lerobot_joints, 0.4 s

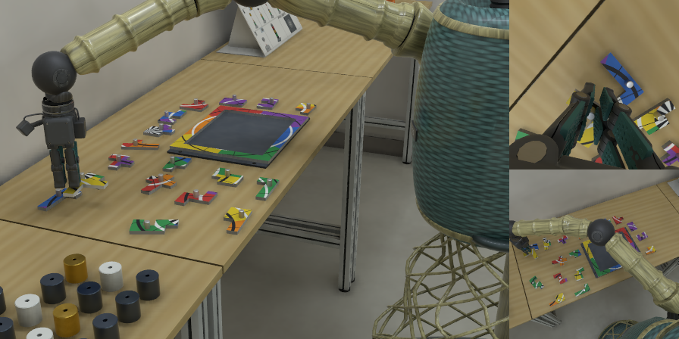R joints 113 -4 41 53 -38 -70 29, 942 101 76, 1 1 -100, 15 -99 -1, 11. Torso joints 533. Base. Camera 484 1478 747, 4 -90 -43, -100 -4 -1
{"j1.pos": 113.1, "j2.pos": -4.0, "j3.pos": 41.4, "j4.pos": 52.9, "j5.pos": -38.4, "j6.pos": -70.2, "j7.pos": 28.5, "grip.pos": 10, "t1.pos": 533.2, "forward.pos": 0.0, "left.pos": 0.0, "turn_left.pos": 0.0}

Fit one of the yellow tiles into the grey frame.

{"j1.pos": 117.8, "j2.pos": 7.3, "j3.pos": 45.6, "j4.pos": 72.0, "j5.pos": -47.2, "j6.pos": -65.6, "j7.pos": 1.3, "grip.pos": 6, "t1.pos": 533.5, "forward.pos": 0.0, "left.pos": 0.0, "turn_left.pos": 0.0}
